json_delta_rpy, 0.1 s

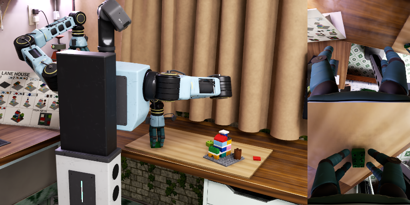R 355 -101 784, 0 0 -100, -87 -49 0, 40, tips 18 -28 131, 19 28 131, -19 27 131, -19 -27 131. L 452 350 1106, 0 0 -100, 0 -100 0, 112, tips 19 66 131, 19 -66 131, -19 -66 131, -19 66 131. Base. Camera -1283 -651 1453, 91 32 -27, 33 -94 1

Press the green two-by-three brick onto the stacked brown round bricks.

{}
